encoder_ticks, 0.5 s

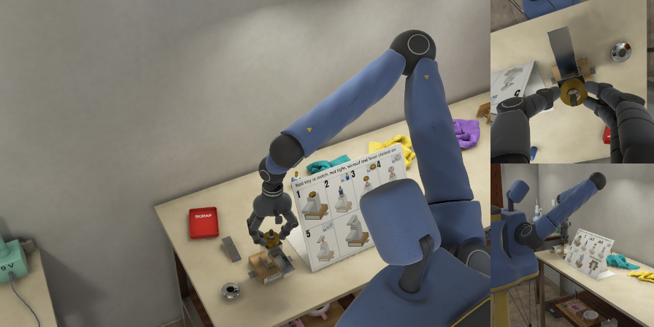R joints 133 23 -112 129 -61 28 132, 536 -16 150, -1 0 -100, 44 90 0, 39, tips 0 -31 175, 15 30 177, -15 31 177. Torso joints 524. Camera -303 623 1316, 64 -42 -64, -56 -83 -2
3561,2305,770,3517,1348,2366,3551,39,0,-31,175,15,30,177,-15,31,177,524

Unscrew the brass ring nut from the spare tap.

3584,2294,741,3514,1379,2373,2954,24,0,5,159,15,1,167,-15,1,167,524
